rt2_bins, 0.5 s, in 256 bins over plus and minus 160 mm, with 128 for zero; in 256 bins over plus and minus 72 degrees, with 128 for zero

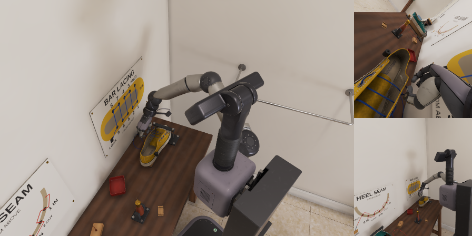R 516 -31 124, 5 2 -100, -17 99 1, 5, tips 15 27 91, 15 52 92, 5 37 62, -8 34 55. Base. Camera -161 426 1098, 48 -49 -73, -71 -71 0

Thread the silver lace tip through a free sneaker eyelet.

0 117 119 137 145 107 132 239 128 128 128 128 128 128 128 128 128 128 128 128 128 128 128
